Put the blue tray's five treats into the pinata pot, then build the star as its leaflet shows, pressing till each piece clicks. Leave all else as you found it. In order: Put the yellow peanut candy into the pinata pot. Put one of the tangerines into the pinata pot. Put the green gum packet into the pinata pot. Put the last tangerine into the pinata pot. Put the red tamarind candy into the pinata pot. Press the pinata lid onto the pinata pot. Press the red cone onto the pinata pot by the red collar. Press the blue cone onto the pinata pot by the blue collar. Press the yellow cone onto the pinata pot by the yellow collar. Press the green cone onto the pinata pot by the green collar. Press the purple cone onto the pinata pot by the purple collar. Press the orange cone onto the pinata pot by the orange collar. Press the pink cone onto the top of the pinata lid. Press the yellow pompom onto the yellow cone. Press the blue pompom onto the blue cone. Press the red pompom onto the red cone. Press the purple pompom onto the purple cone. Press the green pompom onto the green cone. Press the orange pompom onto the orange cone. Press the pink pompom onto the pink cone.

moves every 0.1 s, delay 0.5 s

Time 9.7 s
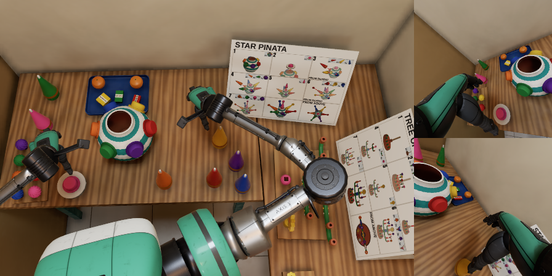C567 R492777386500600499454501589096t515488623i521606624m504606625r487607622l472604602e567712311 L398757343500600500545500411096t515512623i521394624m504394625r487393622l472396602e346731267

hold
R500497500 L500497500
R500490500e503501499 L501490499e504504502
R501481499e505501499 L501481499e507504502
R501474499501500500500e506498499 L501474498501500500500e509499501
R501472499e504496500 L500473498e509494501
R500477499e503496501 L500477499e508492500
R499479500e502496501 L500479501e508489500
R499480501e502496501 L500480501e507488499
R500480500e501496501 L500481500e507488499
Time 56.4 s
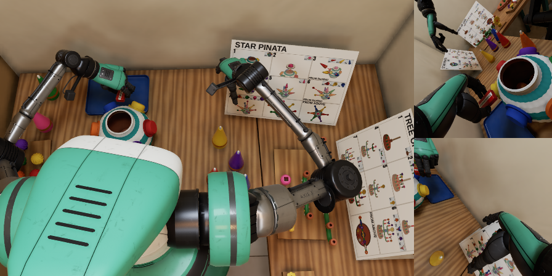C567 R514755398500600500463500593096t515488623i523606624m506606625r490540566l479539560e579729315 L428779404506599514401504516023t515474624i523435625m507436625r490457556l478458551e363739333

L500514491
L500511498t502490498i500505499m499505499
L500504500499500500500
hold
Li499505499
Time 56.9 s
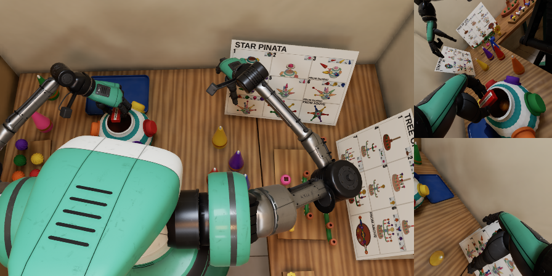C567 R514755398500600500463500593096t515488623i523606624m506606625r490540566l479539560e579729315 L428773383500600502400500505023t515474624i523435625m507436625r490457556l478458551e352735324

hold
hold
L501504501
L501509501
L501511500
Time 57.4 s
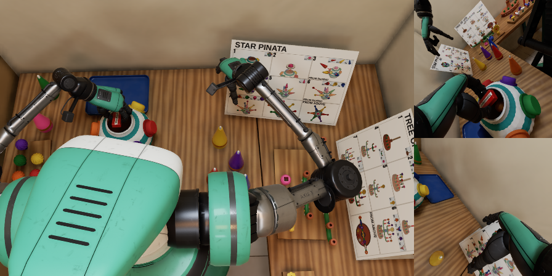C567 R514755398500600500463500593096t515488623i523606624m506606625r490540566l479539560e579729315 L428777381499600500400499505024t516474625i524434625m506436626r490457556l478458551e351736322

L501508500t501492498i499504499m500503498
L501504500t500497500i500501500m500501500
Lt500501500i500499500m500499500
L500500500t500501500i500499500m500499500
Lt500502500i500498500m500498500
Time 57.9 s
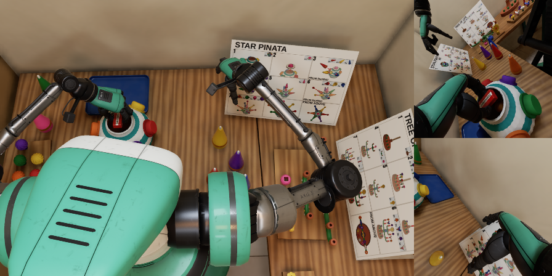C567 R514755398500600500463500593096t515488623i523606624m506606625r490540566l479539560e579729315 L428779382499600500400499505024t516474625i524434626m506436626r490457556l478458551e352737322

Lt500502500i500497500m500497500
Lt500504500i500495500m500494500r500501501l500501501
Lt500502500i500497500r500501502l500500503
L500500500r500502506l500501504
Lr500501504l501503504
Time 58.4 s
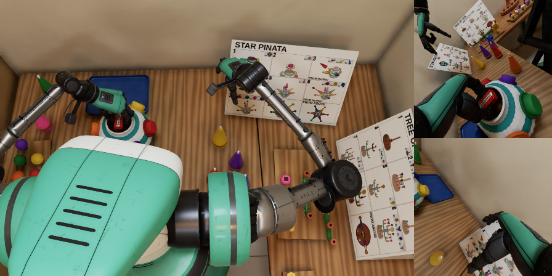C567 R514755398500600500463500593096t515488623i523606624m506606625r490540566l479539560e579729315 L429781382499600500400499505027t516476625i524433626m506434626r490457556l478458551e352738322

L499498500t499501500i500499500m500499500l501502504
L497489498500501500500r501501503l501501503
L494480495499502500500i500499500m500499500
L488481489498505501500t500503500i500497500m500497500r500501503l500500502
L482489485496507502500t500501500i500499500m500499500
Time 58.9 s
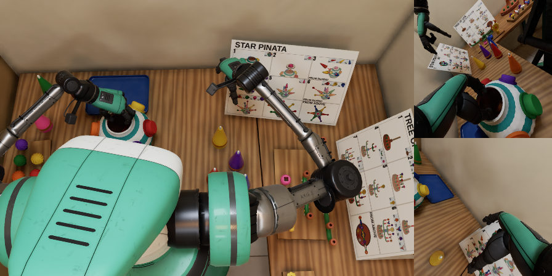C567 R514755398500600500463500593096t515488623i523606624m506606625r490540566l479539560e579729315 L429781382499600500400499505035t516479625i524428626m506428626r490459560l478459555e352738322

L478498483496508502500t500505500i500495500m500495500r500500502
L478502482496508501500t500501500i500499500m500499500r500499501
L478504481495508501500t500506500i500494500m500494500r500499501l501500500
L477505481495508502500t500501499i500499499m500499499
L475508479495509503500t500506499i500494499m500494499
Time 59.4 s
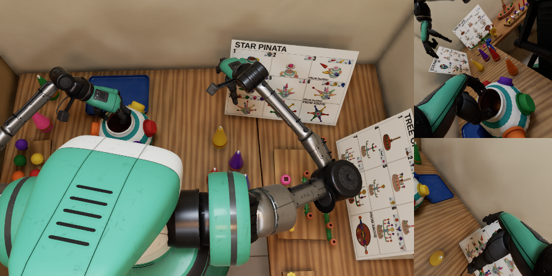C567 R515755398500600500463500593096t515488623i523606624m506606625r490540566l479539560e579729315 L425774379498600498400499510040t515481625i524426626m506426626r490461564l478461559e350735322

L472512477494510502500t500501500i500499500m500499500
L468519474494510502500t500507500i500494500m500494500
L465526472493510502500i500495500m500495500
L466532472493510502500
L467536474493510502500
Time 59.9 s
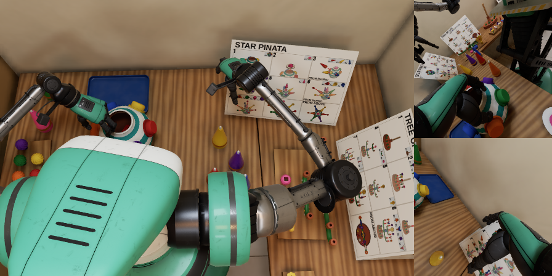C567 R514755398500600500463500593096t515488623i523606624m506606625r490540566l479539560e579729315 L413776369495600492403497524048t515485624i524421625m506421625r490460566l479461559e345732316

L469537475494509502500
L471536476494509502500e497498492
L475532479495508502500
L478526482496506501500
L484519486497504501500
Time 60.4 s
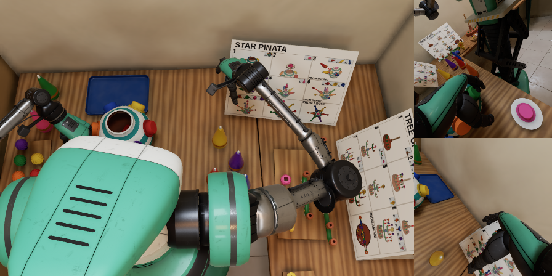C567 R514755398500600500463500593096t515488623i523606624m506606625r490540566l479539560e579729315 L397788356490598482409498541063t514492624i524414625m506414625r490460566l479461559e340730307

L489513491498503501500
L496507496
hold
hold
L500499500
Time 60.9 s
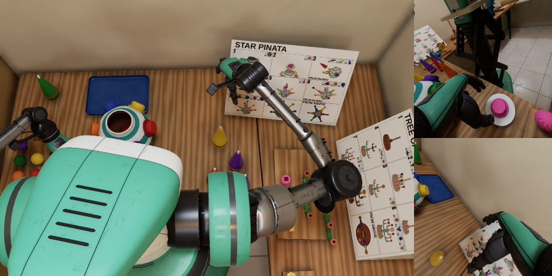C567 R514755398500600500463500593096t515488623i523606624m506606625r490540566l479539560e579729315 L383804345484596475415500553063t514492624i524414625m506414625r490460566l479461559e339730303

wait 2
L500507499
L499514497
L499522496499500500500
L498524496
L499525496
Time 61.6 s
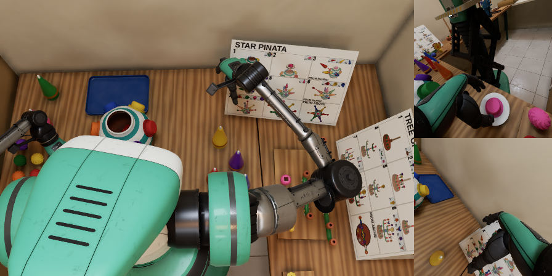C567 R514755398500600500463500593096t515488623i523606624m506606625r490540566l479539560e579729315 L381807343483595475416500554063t514492624i524414625m506414625r490460566l479461559e339730303

L498523496t501496500i500503500m500503500
L499518498t501493500i500506500m500505500
L499512499m500505500
L500506499t500495500i500505500m500505500
Lt500496500i500505500m500505500
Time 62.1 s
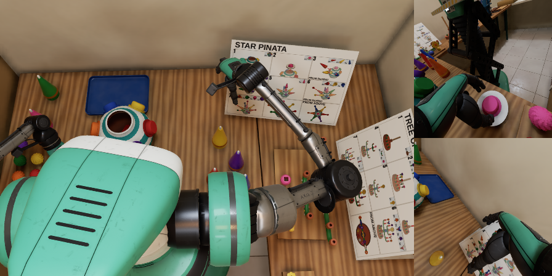C567 R514755398500600500463500593096t515488623i523606624m506606625r490540566l479539560e579729315 L381815342483595474416500554063t514492624i524414625m506414625r490460566l479461559e341733303

Lt500496500i500505500m500505500
Lt500497500i500505500m500505500
Lt500501500i500505500m500499500
Lt500499500i500499500m500501500
Lt500489499i499503500m500505499r500500499l500500499
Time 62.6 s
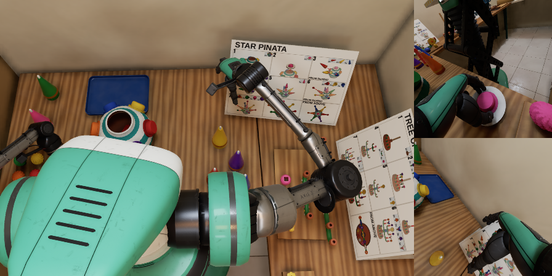C567 R514755398500600500463500593096t515488623i523606624m506606625r490540566l479539560e579729315 L381823341483595474416500554050t515485624i524420625m506420625r490460566l479461559e343737304

Lt501478496i499508498m500510497r500500497l500500497
Lt502474494i499513498m500512497
Lt502476494i499513497r500500497l501500497
L500498500t502475494i499515497m499513497r500500497
L501488501r500500497l501499498
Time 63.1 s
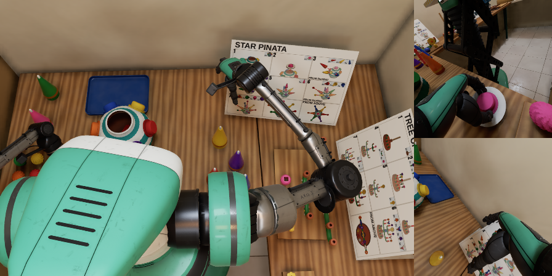C567 R514755398500600500463500593096t515488623i523606624m506606625r490540566l479539560e579729315 L380823341483595474416500554045t515484624i524425625m506423625r490460566l479461559e343737304

L502476502t502478495i499512498m499511497r500500497l500500498
L507465506t502482496i499509498m500508498r500500497l500500498
L513460511l500500498
L519457517t502481496i498510498m500509498r500499498l500499498
L523456520t502478495i498512498m500510497
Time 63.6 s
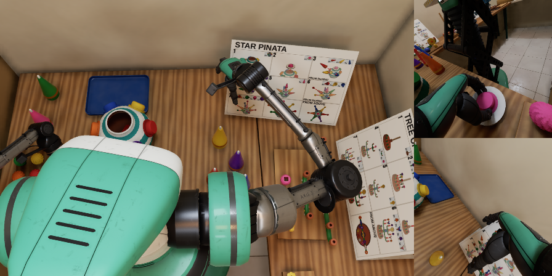C567 R514755398500600500463500593096t515488623i523606624m506606625r490540566l479539560e579729315 L380822340483595474416500554039t515480624i524426625m506426625r490460561l479461555e343737304

L525456521t501480495i499511498m500509497l500499499
L525456521t501482496i499510498r499499499l500499499
L525457521m500508498
L526458522r499499499e511499525
L528461524r500498499
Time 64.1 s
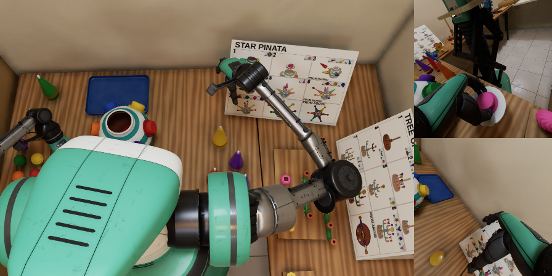C567 R514755398500600500463500593096t515488623i523606624m506606625r490540566l479539560e579729315 L386804346483595474416500555039t516481624i524426625m506426625r491460558l479460552e341732304

L531464527
L534470529
L537476531e527496538
L539482533e529491539
L539487534500500499500t501481496m500509497e531486539
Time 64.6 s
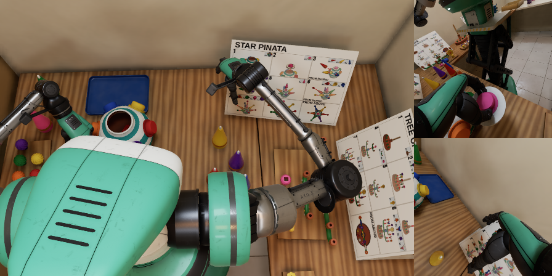C567 R514755398500600500463500593096t515488623i523606624m506606625r490540566l479539560e579729315 L399782357483595474416500555039t515481624i524426625m506426625r490458556l478459551e345733314

L536494531t502478495i499512498m500510497e531491532
L530501526t502475494i499513498m499511497e529495524
L519510516t502474493i499514497m499512496
L508515507501500500500
L501513501
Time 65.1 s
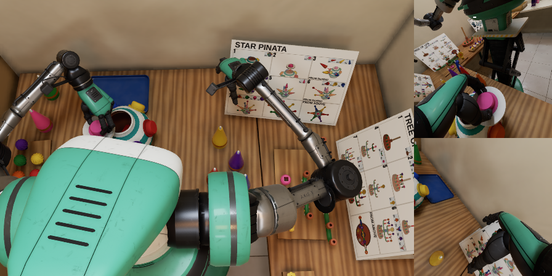C567 R514755398500600500463500593096t515488623i523606624m506606625r490540566l479539560e579729315 L417769372483595473416500555040t515481624i524426625m506426625r490457556l478459551e357732333

hold
hold
hold
hold
L500505501
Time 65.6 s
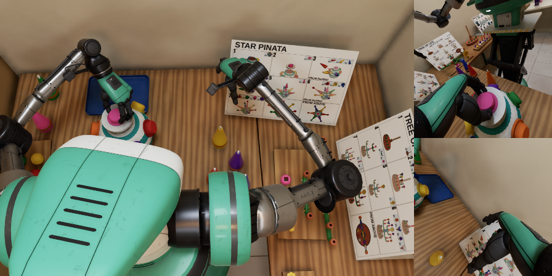C567 R515755398500600500463500593096t515488623i523606624m506606625r490540566l479539560e579729315 L428772381483595473416501555039t515481624i524426625m506426625r490457556l478459551e370730343

L500511501500500501500
L500513501
L500511500
L500506500
hold
hold
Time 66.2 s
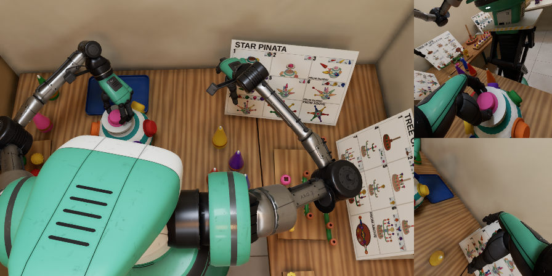C567 R515755398500600500463500593096t515488623i523606624m506606625r490540566l479539560e579729315 L428774382484595474416501555039t515481624i524426625m506426625r490457556l478459551e370731343

L500503500
L500506500
L499508500
L499510500m500511497
L499510500
hold
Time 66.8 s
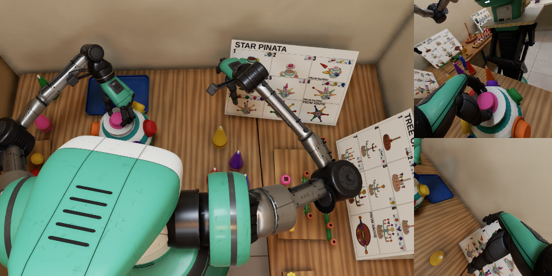C567 R514755398500600500463500593096t515488623i523606624m506606625r490540566l479539560e579729315 L428778382483595474416500555040t515481624i524426625m506426625r490457556l478459551e371732343

hold
R499504498499496500500t500502501i500499501m500498500
R498507494497492501500i500496501m500497500
R497511490496488502500t500503501i500495501m500498500
R496513487495486502500t500514503i500491501m500492500r500501498l500500498
R496515485495484502500t500505501i501501499m500495500r500501500l501500500
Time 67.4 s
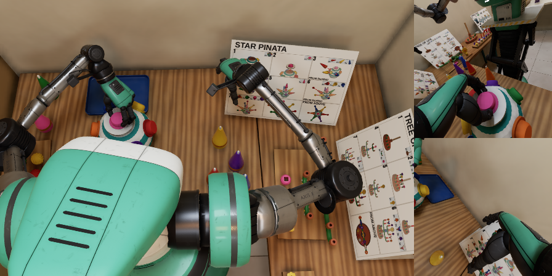C567 R515755398500600500463500593096t515488623i523606624m506606625r490540566l479539560e579729315 L429778382483595474416500555040t516481624i525426625m507427624r490457556l478459551e371732343

R496516485494483502500t500503500i501504498m500495500r500500501
R495517485494483502500t500500499m500497500r500500501l500500501
R495517484494482502500t500502499i500502498m500495500
R495517484494482502500t500503500i500498498
R495517484494482502500t500506501i500504499m500497500r500500499l500500499
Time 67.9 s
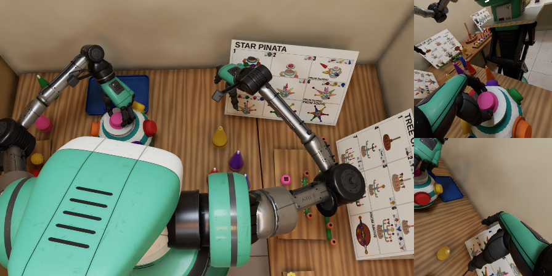C567 R513759393499600495449504586090t515493625i523595627m506602625r490540566l478539559e580729313 L429778382483595474416500555040t516481624i525426625m507427624r490457556l478459551e371732343

R494518483493481502500t500520500i500497501m500489499r500500497l501501498
R494519483493481502500t500502499i500497499m500495500r500499500l501500500
R495518483493481502500t500498499i500493499r500500501
R495518483494481503500t500495499i500495498m500501500
R495518483494481503500t500504500i500505500m500498500
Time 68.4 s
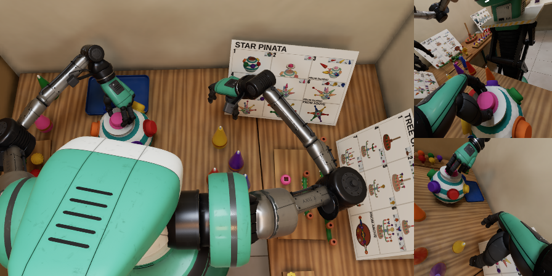C567 R511767384498599485425509566080t515499625i523594626m506594625r490541566l478539560e581729311 L429778382483595474416500555040t516481624i525426625m507427624r490457556l478459551e371732343

R494518483493481502500t500501500i501500500m500499500
R494518483493481501500t500502500i500498500
R494518483494482502500t500506500i500493500m500498500r500500499l500500499
R494518482494482502500t500499500i500499500m500499500r500499500l499500500
R494518482493481502500t499500500r500500501l500500501
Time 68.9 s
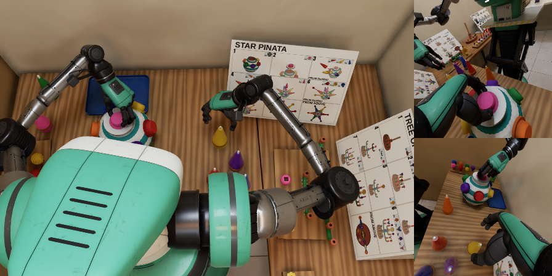C567 R509777375501597474407511536068t515506624i523589626m506588625r490540566l479539559e578734312 L429778382483595474416500555040t516481624i525426625m507427624r490457556l478459551e371732343

R494517483493481502500t499496500i500499500m500501500r500500501l500500501
R494518483494481502500t500498500
R494518483494482502500
R494517483494482502500
R495515485495484502500
